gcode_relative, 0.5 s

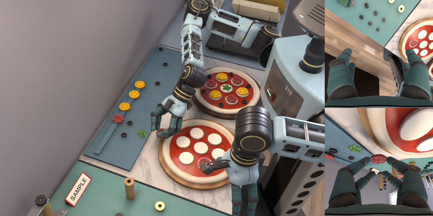R 513 -33 79, 57 32 -76, -49 87 0, 32, tips 19 -25 131, 19 24 131, -19 16 129, -19 -16 129. L 417 318 266, 0 0 -100, 0 -100 0, 112, tips 19 66 131, 19 -66 131, -19 -66 131, -19 66 131. Base. Camera 676 659 964, -16 -66 -73, -98 22 2

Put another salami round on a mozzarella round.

T1 G91 G1 X-45.0 Y21.1 Z-15.4 A0.0 B0.0 C0.0 S16.8
T2 G91 G1 X-0.3 Y0.3 Z0.0
